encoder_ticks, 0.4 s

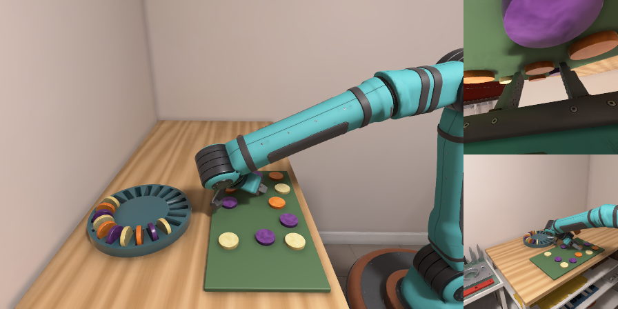R joints -1 13 101 -38 100 134, 656 -123 30, -47 -61 -63, 79 -61 0, 58. Base. Camera 757 515 455, -5 -89 -45, -100 5 1
2035,2196,3199,1619,3189,3569,58,0,0,2048

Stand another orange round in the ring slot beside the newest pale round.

2035,2199,3202,1616,3191,3576,58,0,0,2048
